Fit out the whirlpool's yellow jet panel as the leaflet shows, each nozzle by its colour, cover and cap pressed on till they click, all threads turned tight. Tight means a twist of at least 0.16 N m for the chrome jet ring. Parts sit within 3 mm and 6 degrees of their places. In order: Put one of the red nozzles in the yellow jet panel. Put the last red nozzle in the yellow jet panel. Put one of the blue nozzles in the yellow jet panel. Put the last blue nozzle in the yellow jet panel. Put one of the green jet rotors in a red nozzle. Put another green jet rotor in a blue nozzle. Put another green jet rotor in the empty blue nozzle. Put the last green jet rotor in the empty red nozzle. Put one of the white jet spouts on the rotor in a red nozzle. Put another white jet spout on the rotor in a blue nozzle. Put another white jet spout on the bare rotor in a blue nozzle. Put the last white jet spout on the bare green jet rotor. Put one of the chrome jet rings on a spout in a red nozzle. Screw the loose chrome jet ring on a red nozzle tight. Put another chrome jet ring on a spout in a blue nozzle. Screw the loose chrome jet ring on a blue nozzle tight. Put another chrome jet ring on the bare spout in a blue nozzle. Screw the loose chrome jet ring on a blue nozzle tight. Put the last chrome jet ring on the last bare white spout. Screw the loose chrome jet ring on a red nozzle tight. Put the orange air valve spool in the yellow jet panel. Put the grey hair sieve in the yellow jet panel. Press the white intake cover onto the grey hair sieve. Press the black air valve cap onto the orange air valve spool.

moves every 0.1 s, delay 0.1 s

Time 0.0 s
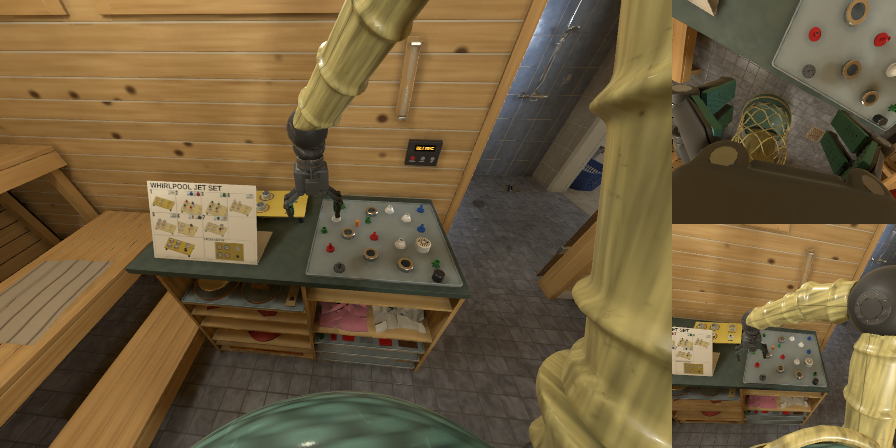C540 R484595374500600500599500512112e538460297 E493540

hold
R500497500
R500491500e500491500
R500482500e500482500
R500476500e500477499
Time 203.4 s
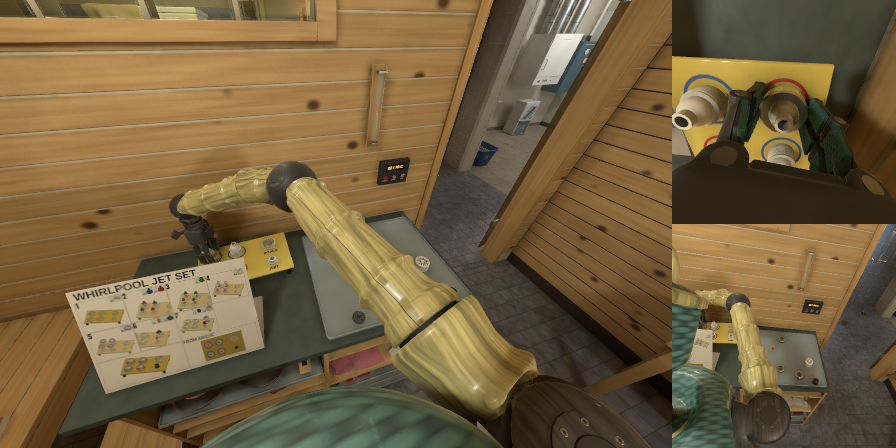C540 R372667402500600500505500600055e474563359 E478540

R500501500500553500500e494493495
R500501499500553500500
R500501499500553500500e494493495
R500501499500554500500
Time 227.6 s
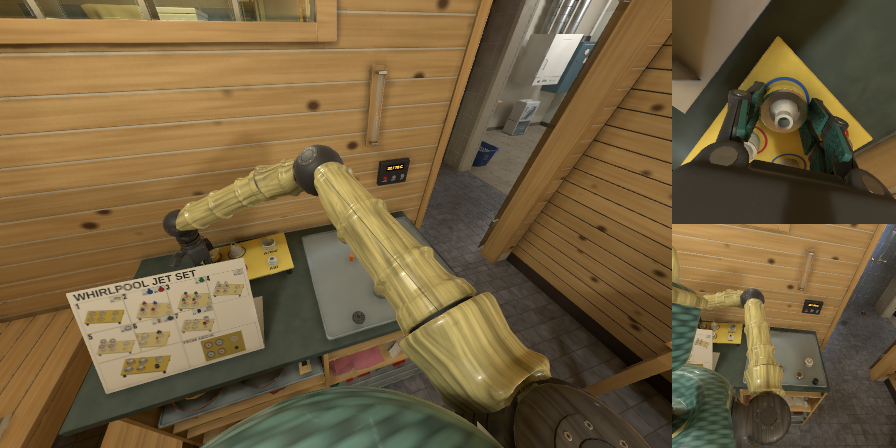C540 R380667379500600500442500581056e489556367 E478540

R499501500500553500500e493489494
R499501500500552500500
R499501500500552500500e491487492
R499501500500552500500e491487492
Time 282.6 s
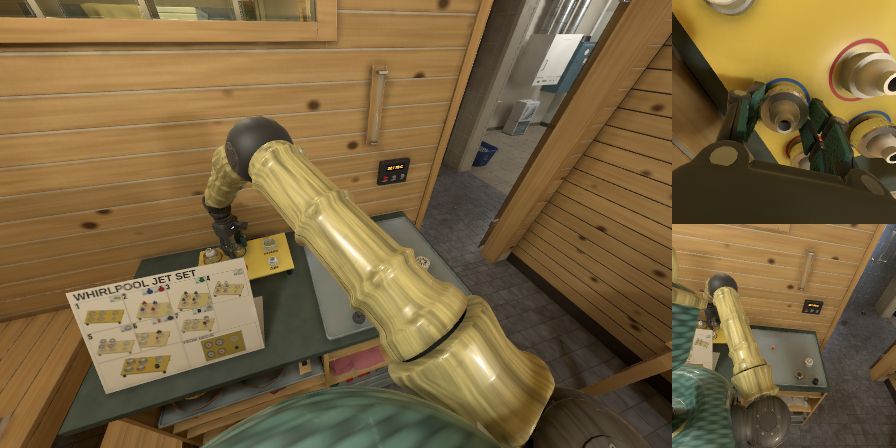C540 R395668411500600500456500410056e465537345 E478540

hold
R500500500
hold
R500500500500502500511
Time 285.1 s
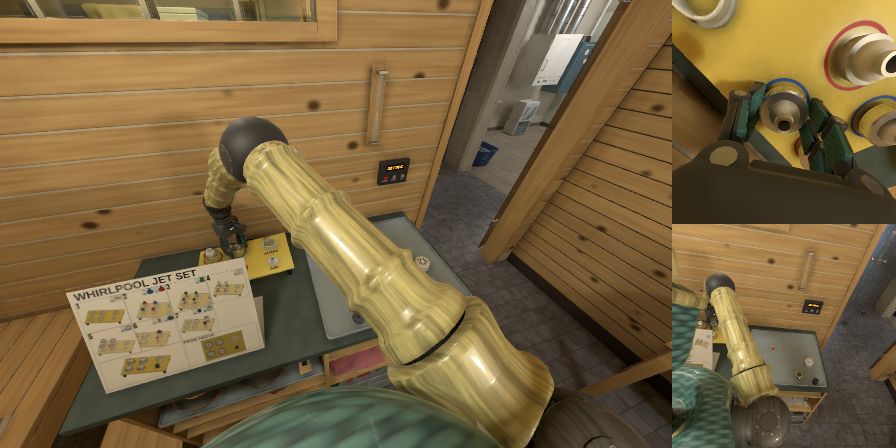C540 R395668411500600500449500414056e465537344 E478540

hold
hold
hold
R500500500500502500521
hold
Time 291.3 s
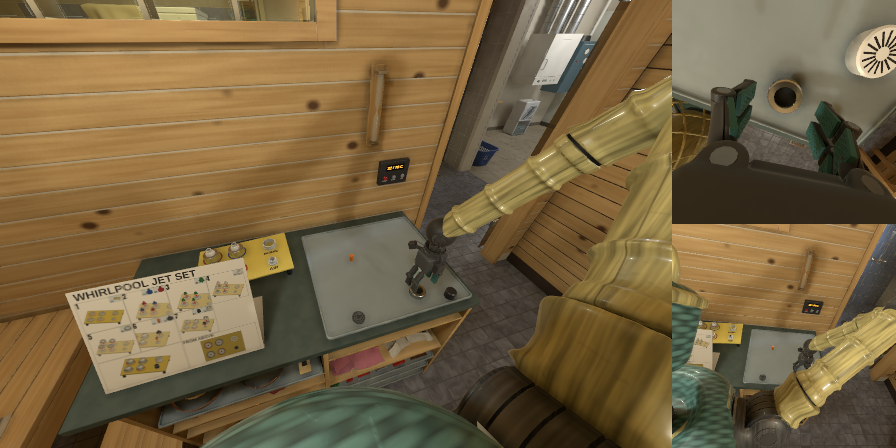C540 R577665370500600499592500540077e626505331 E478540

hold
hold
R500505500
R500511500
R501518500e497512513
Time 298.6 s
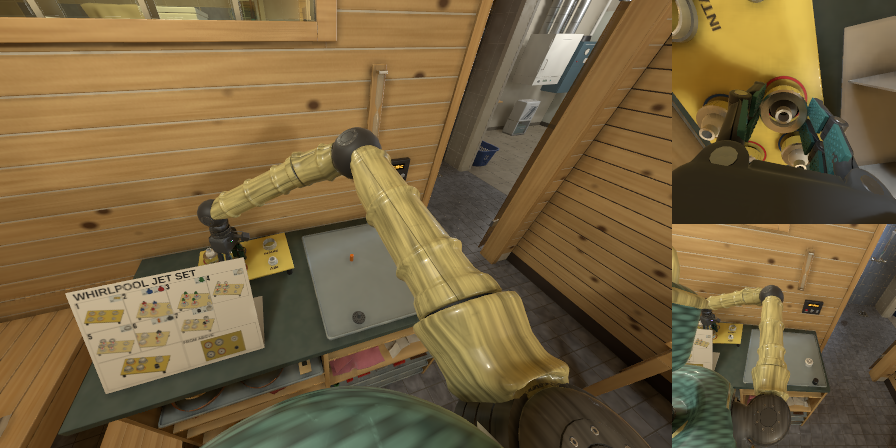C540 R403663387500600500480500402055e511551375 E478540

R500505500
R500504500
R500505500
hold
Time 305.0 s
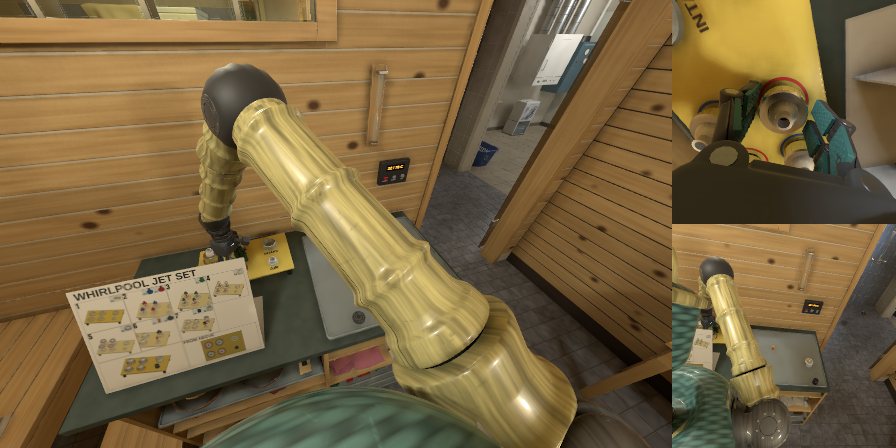C540 R403667388500600500478500403067e468519338 E478540

R500500500500455500500
R501500501500450500500
R500500500500449500500e523508523
R500500500500448500500
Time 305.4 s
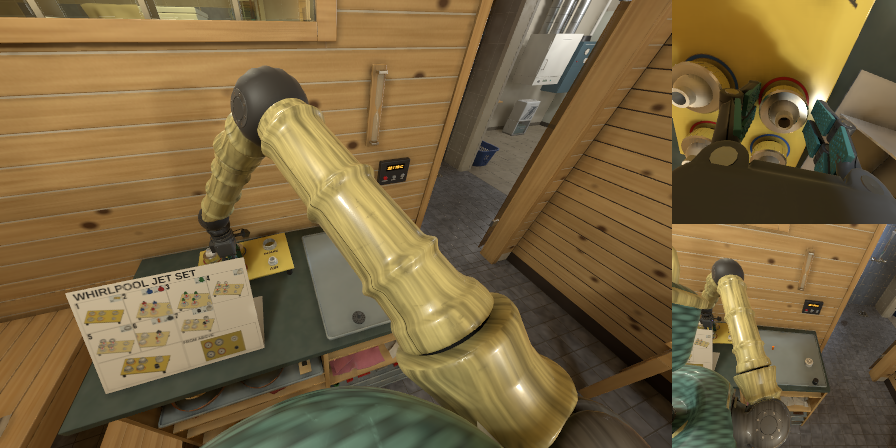C540 R403666388500600500549500413067e478522348 E478540

R500500500500447500500
R500500500500448500500e522513521
R500500500500448500500
R500500500500448500500
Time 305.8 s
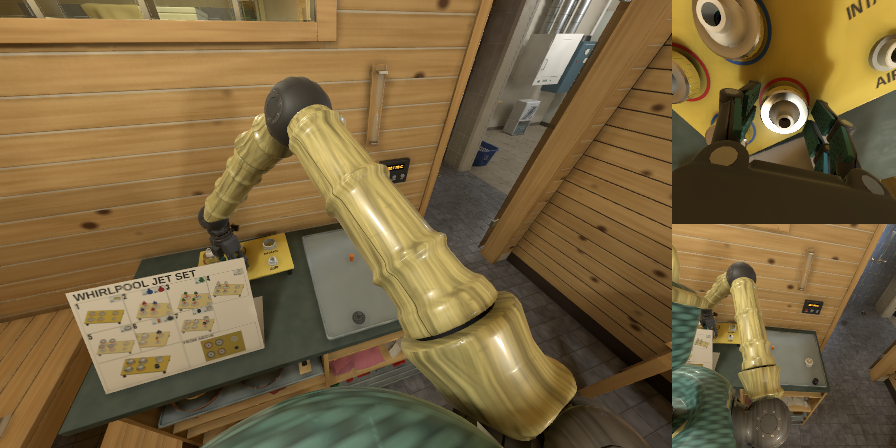C540 R403666388500600500596500473067e488527357 E478540

R500500500500448500500e520515518
R500500499500448500500
R500500500500448500500
R500500500500448500500e518518515
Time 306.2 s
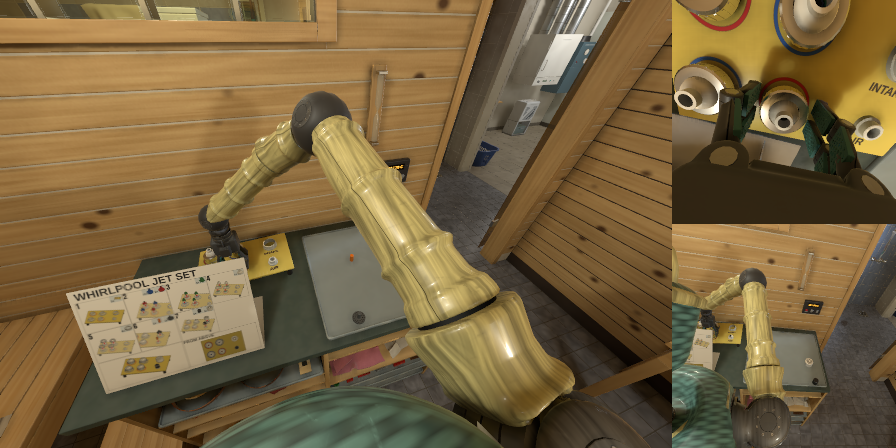C540 R403667388500600500587500549067e495533364 E478540

R500500500500448500500
R501500500500448500500
R500500500500448500500e514516511
R499500499500447500500
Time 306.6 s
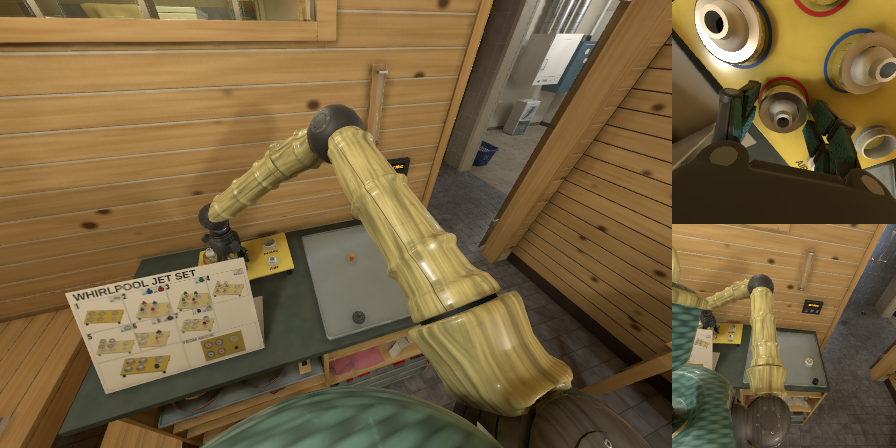C540 R403666388500600500528500596067e502540369 E478540

R500500500500447500500e512517510
R500500500500448500500
R500500500500448500500e510516508
R500500500500447500500
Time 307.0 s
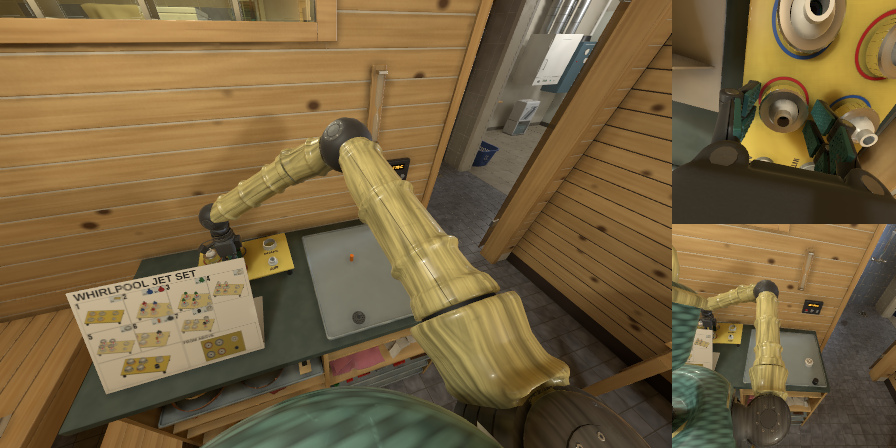C540 R403667388500600500452500587067e507547373 E478540

R500500500500448500500e509514506
R500500499500448500500
R500500500500448500500e508513505
R500500500501447500500
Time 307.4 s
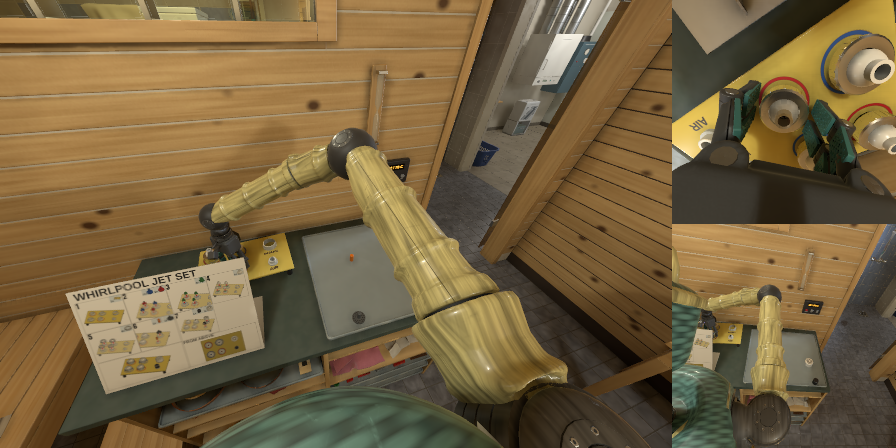C540 R403666388500600500404500528067e510553375 E478540

R500501499500453500500e506512504
R500500499500461500500
R500500500500476500500
R500500500500491500500
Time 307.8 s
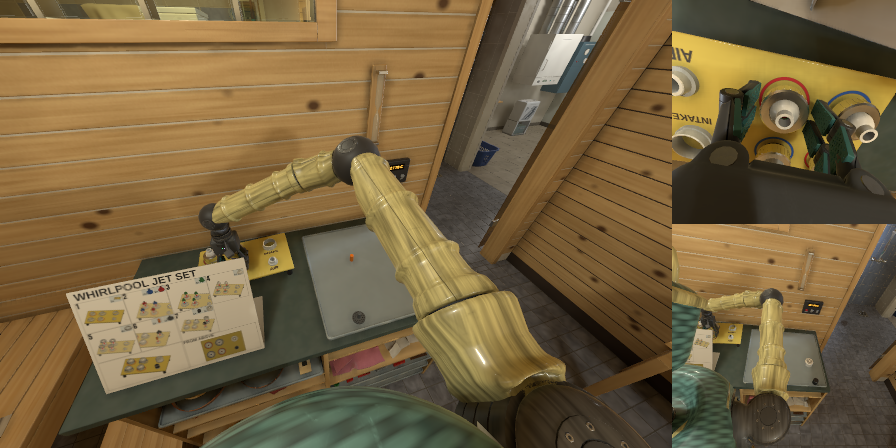C540 R403667388500600500406500465067e512556376 E478540

hold
hold
R500500500500500500483
hold
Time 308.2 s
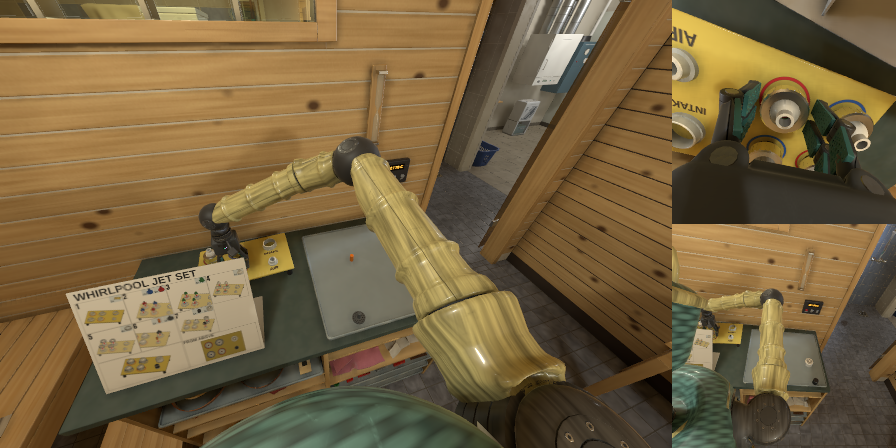C540 R403667388500600500408500461064e512556376 E478540

hold
hold
R500500500500504500500
R500501500500511500494e499501500
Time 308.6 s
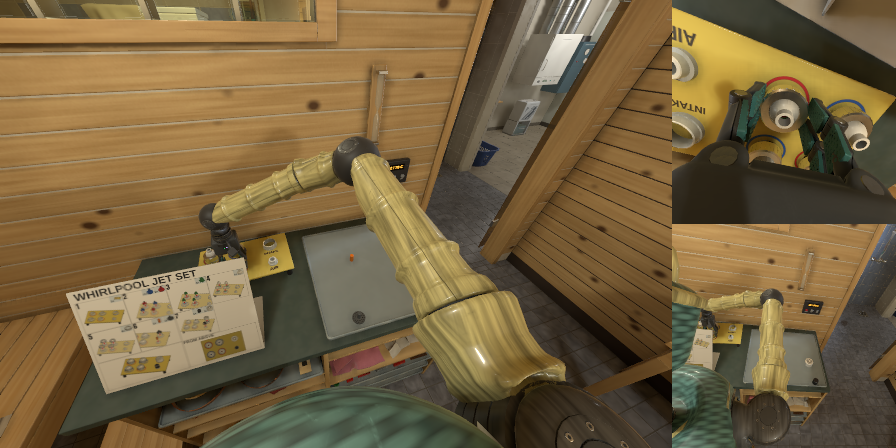C540 R403667388500600500407500463055e512556376 E478540

R500502500500521500500
R500502500500534500500e497495498
R500502500500543500500
R500502500500549500500e494489496
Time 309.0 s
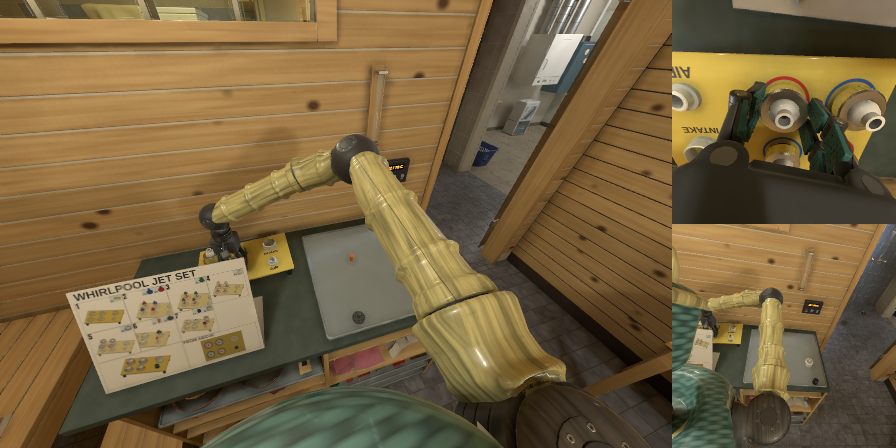C540 R403666388500600500400500508055e510554375 E478540

R500502500500552500500e493490496
R500502500500553500500
R499502500500553500500e491487494
R499502500500554500500
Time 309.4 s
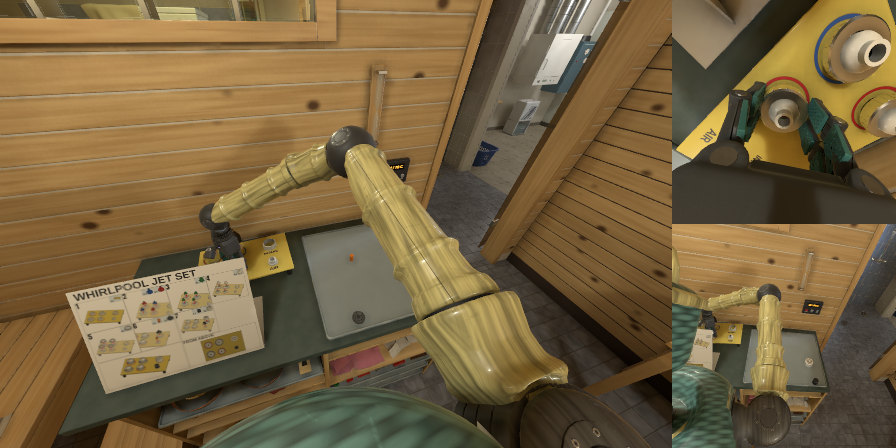C540 R403667388500600500435500576055e507548373 E478540

R499502500500555500500e490487493
R499502500500555500500
R499502500500555500500e488487492
R499502500500555499500
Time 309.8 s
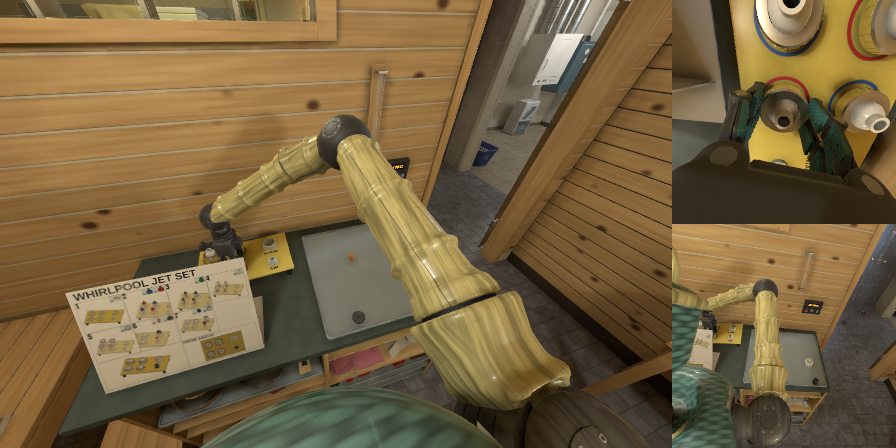C540 R403667388500600500510500599055e503542370 E478540

R499501500500555500500e485484489
R499501500500556500500
R499501500500556500500e483485487
R499501500500556500500
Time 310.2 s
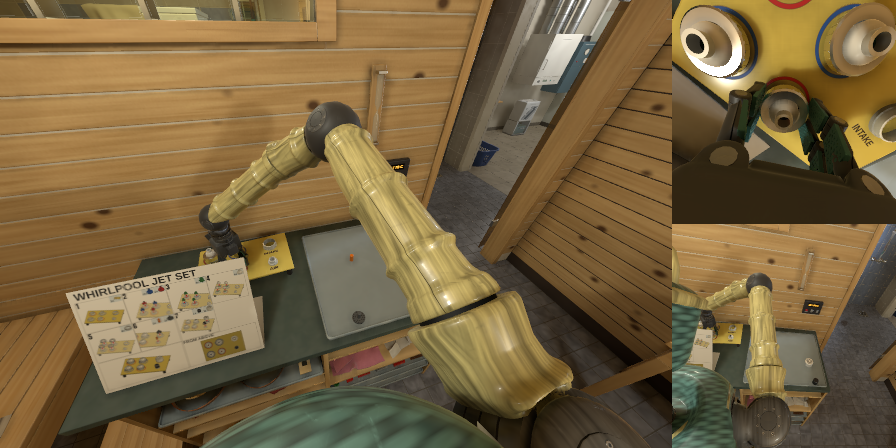C540 R403667388500600500580500560055e496535365 E478540

R499501501500555500500
R499501501500555500500e481485484
R499501501500555500500
R500501500500555500500
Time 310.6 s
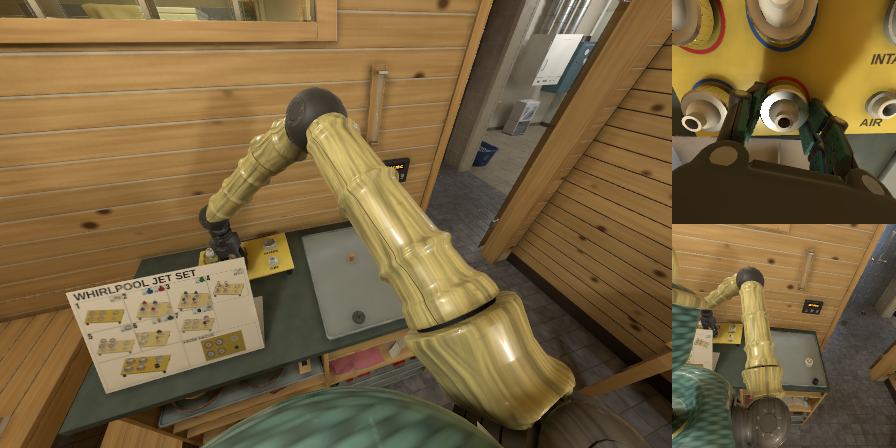C540 R403667388500600500599500483055e488528358 E478540

R500501500500555500500e478487480
R500501500500555500500
R500501500500555500500e477489479
R500501500500555499500
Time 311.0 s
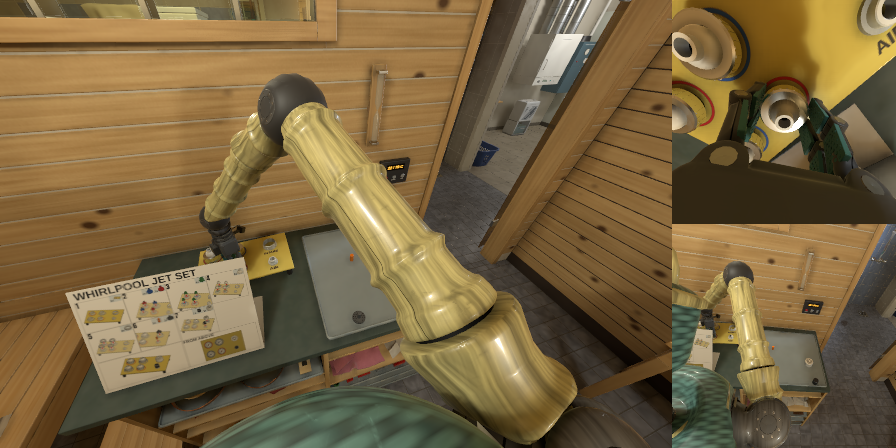C540 R403667388499600499555500416055e479523349 E478540

R500501500500554499500e476492477
R500501500500550499500
R500501500500543499500
R500501500500531499500e486499487
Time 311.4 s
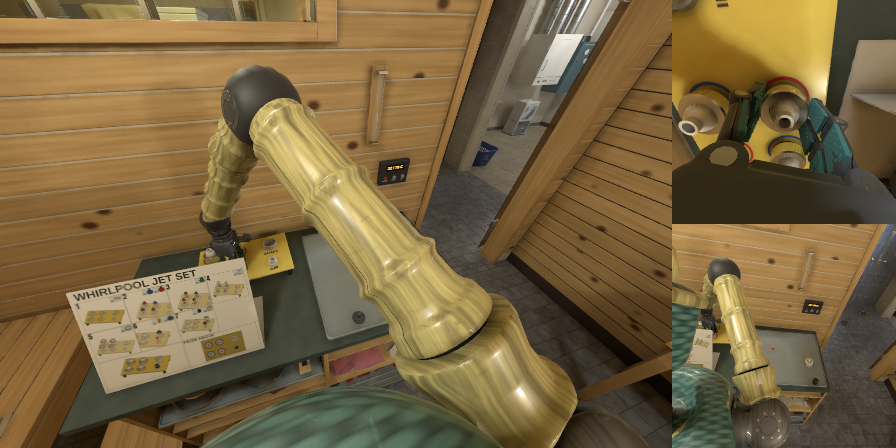C540 R403667388499600500484500401055e470520340 E478540

R500501499500519499500
R501501499500509499500
hold
hold
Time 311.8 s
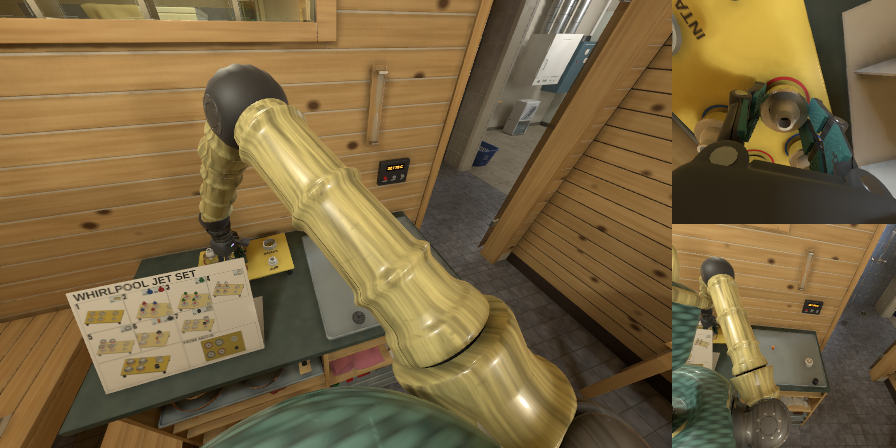C540 R403667388500600500466500406055e468519338 E478540

R500501499500499500512
hold
hold
hold
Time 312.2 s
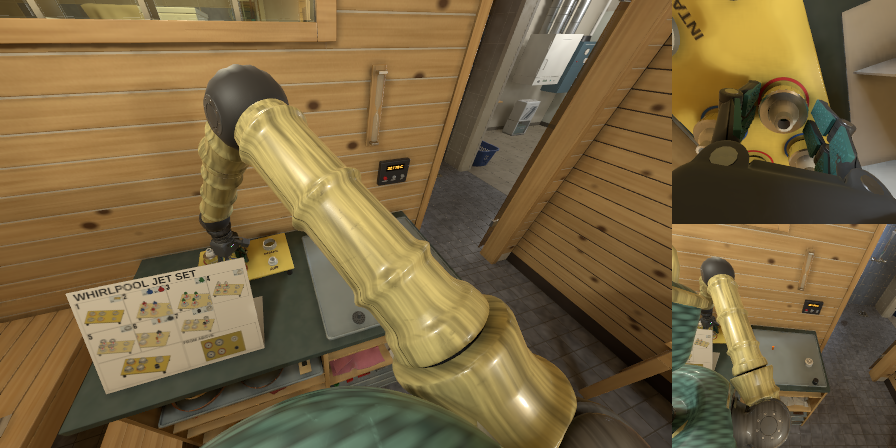C540 R403667388500600500467500406067e468520338 E478540

R500499500500498500500
R500499500500491500500
R501500500500482500500
R500500500500470500500
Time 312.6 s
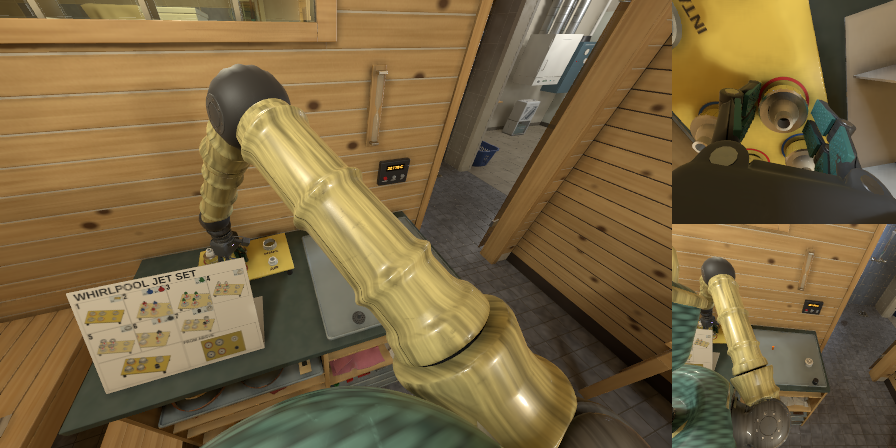C540 R403667388500600500480500402067e470520339 E478540

R500500500500460500500e518505519
R500500500500453500500
R500500500500449500500
R500499500500448500500e523510522
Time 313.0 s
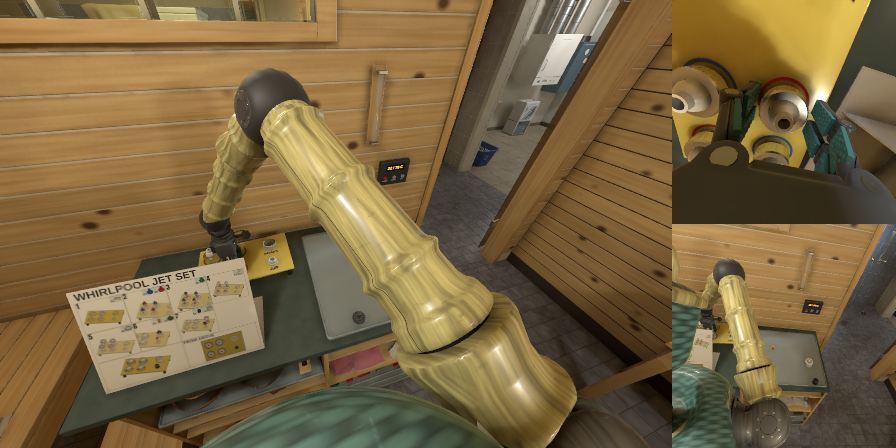C540 R403667387500600500536500407067e475521345 E478540

R500500500500448500500
R501500500500448500500e523513522
R500500500500448500500
R500500500500448500500
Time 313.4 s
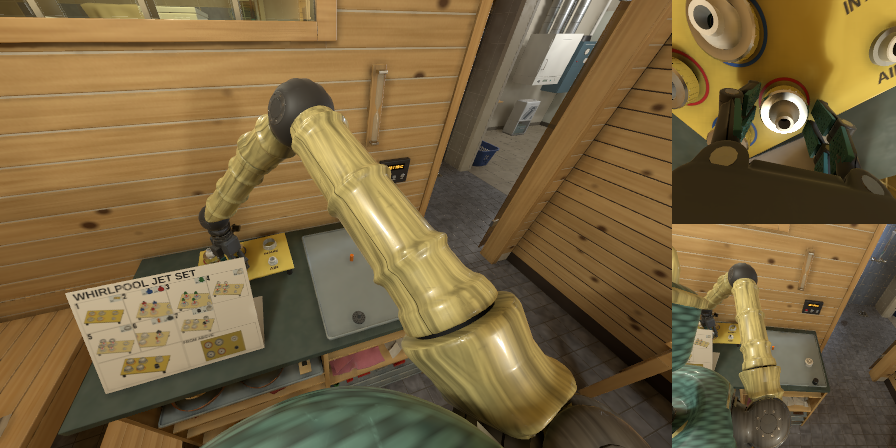C540 R403667388500600500595500469067e487527356 E478540

R500500500500447500500e520515518
R500500500500447500500
R500500500500448500500e519516516
R500500500500448500500
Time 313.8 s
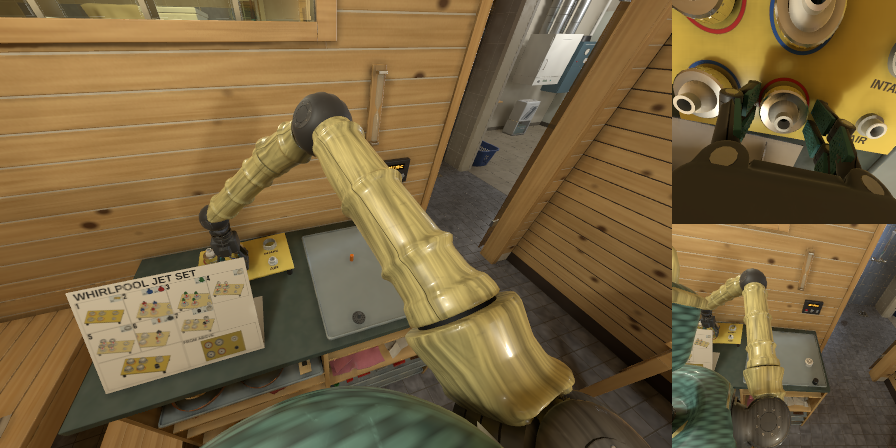C540 R403667388500600500589500545067e495533363 E478540

R500500500500448500500e517517514
R500500500500448500500
R500500500500448500500e514517511
R500500499500448500500
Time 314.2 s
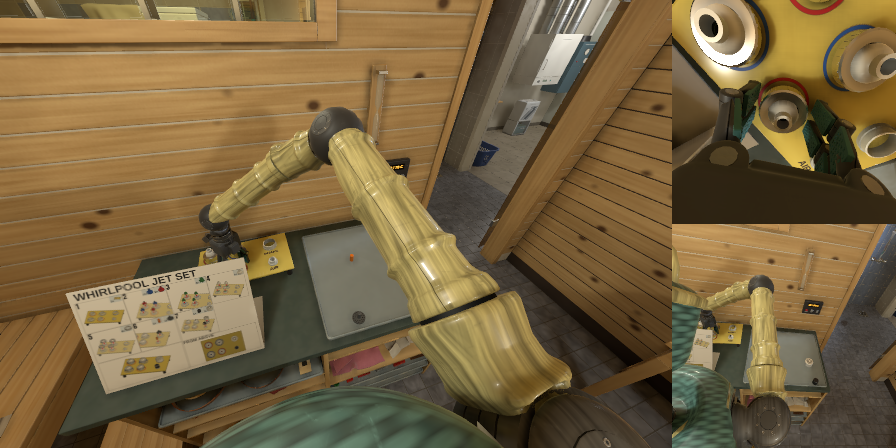C540 R403667388500600500541500591067e500539368 E478540

R500500499500447500500e513517510
R500500500500447500500
R500500500500448500500
R500500500500448500500e510515507
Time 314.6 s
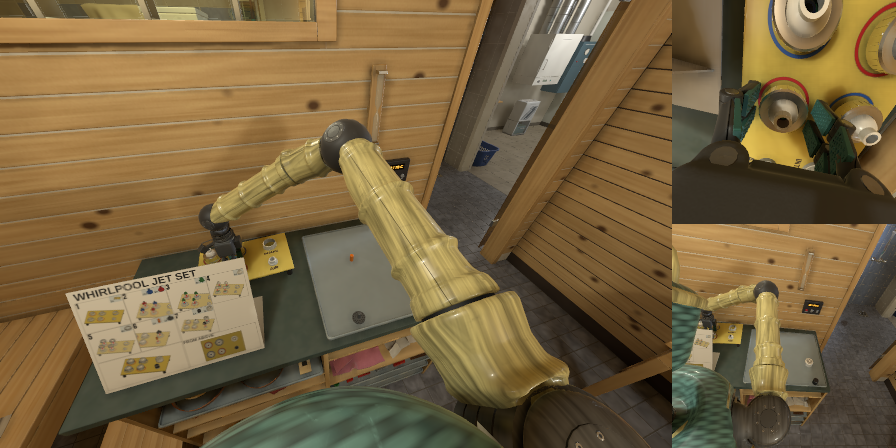C540 R403667388500600500464500593067e505546372 E478540

R499500500500448500500
R500501500500447500500e508515506
R500500500500447500500
R500500499500448500500e509513505
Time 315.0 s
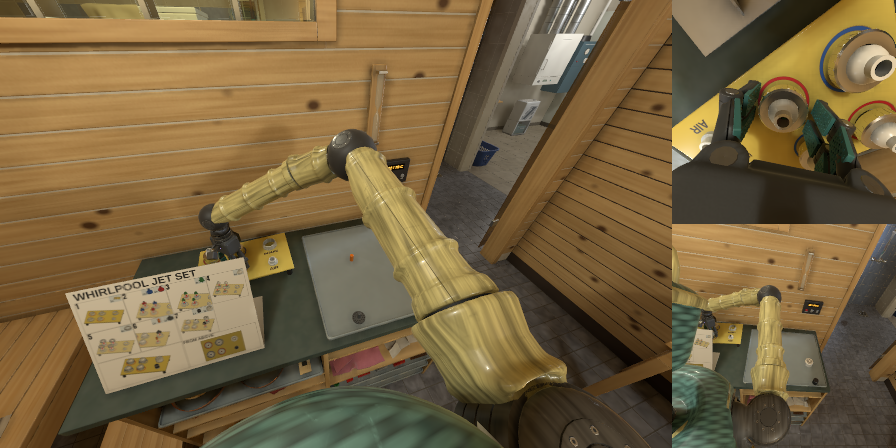C540 R403667388501600500405501531067e510553375 E478540

R500500499500450500500
R500500500500456500500
R500499500500465500500e506508503
R500500499500481500500
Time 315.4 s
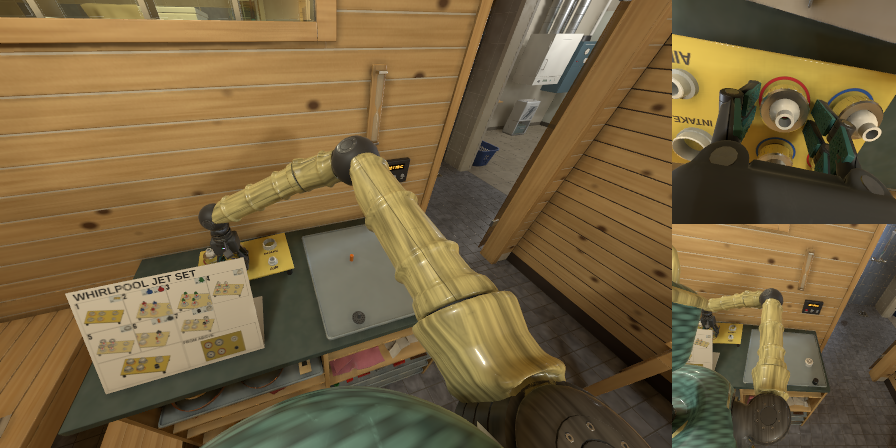C540 R403667388500600500406500467067e512557376 E478540

R500501500500494500500
hold
hold
R500499499500500500483
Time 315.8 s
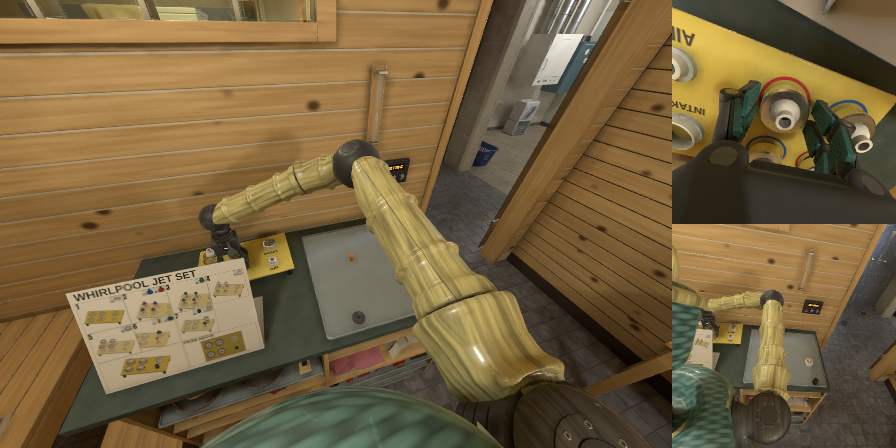C540 R403667388500600500408500462067e512558377 E478540

hold
hold
hold
R500500500500502500500
R500501500500509500494
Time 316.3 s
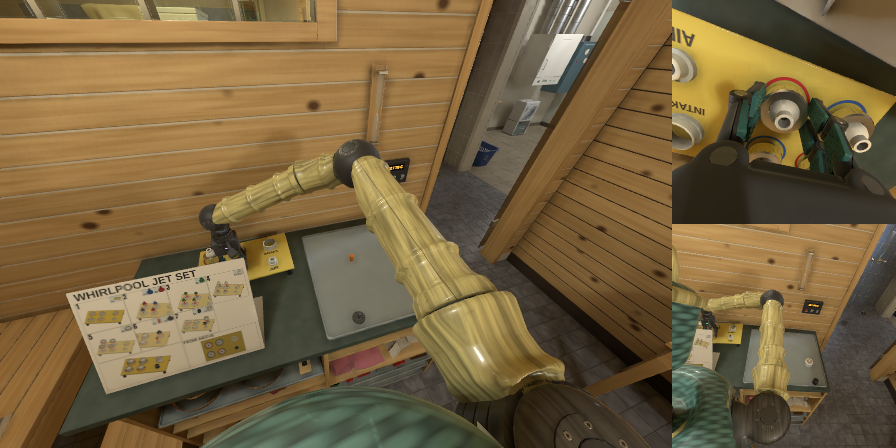C540 R403667388500600500408500462055e512558377 E478540

R500502500500519500500
R500502500500531500500
R500502500500542500500e495492497
R500502500500548500500e496492497
